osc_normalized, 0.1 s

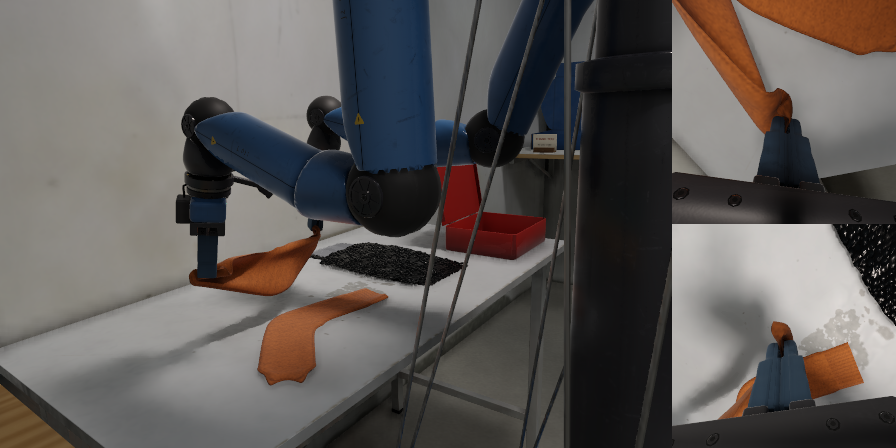R 530 -17 148, 20 5 -98, -27 -96 -10, 3. L 397 279 149, 20 4 -98, -89 43 -16, 3. Base. Camera -351 575 384, 79 -58 -22, -60 -80 -5

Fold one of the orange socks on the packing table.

[0.002, 0.008, -0.004, -0.024, 0.000, 0.113, 1.00, -0.040, 0.001, -0.004, 0.018, 0.002, -0.071, 1.00, 0.000, 0.000, 0.000]
